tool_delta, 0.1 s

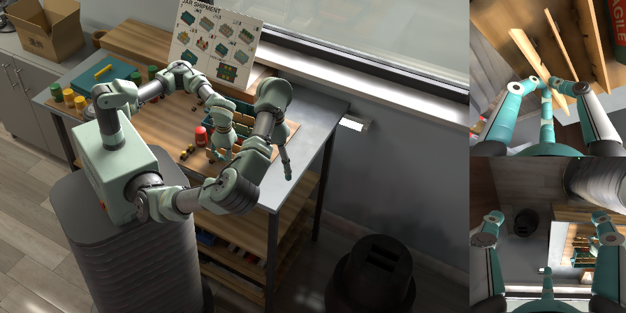R 82 1066 1025, 0 100 0, -53 0 85, 142, tips 0 -82 147, 71 41 147, -71 41 147. L -66 1390 1342, 0 100 0, 52 0 86, 0, tips 0 9 146, 6 -5 144, -4 -5 145. Base. Camera 2340, -2 72 70, 100 2 0

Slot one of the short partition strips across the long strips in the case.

R500500500500500500500 L511517460501500509533t500472481i472518473m529519471 B500500500
